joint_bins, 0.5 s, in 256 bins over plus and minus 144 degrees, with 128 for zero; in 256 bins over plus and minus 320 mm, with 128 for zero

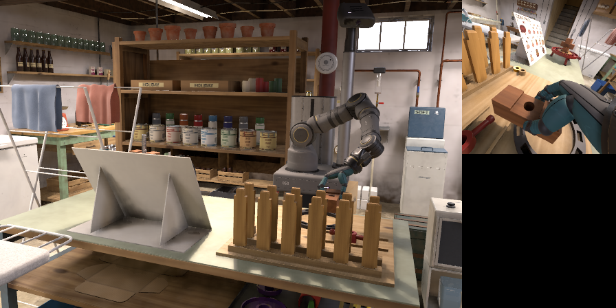R joints -88 57 -63 97 4 54 137, 483 183 115, 50 0 -87, -1 -100 0, 39, tips 13 13 105, 20 64 106, 6 65 105. Torso joints 584. Base. Camera 1757 326 461, -92 -36 -17, -37 93 1

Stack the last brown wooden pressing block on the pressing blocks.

134 118 120 138 123 117 117 77 128 128 128 128 128 128 128 128 128 128 128 128 128
